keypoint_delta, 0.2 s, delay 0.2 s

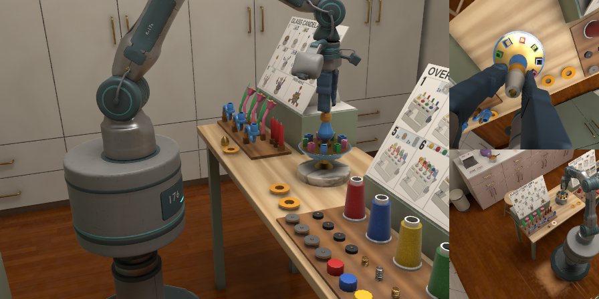R 255 357 1219, -1 100 0, -51 -1 -86, 28. Base. Camera 1330, -2 36 93, 100 5 0

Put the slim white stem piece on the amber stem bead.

R500505500495500492504501507
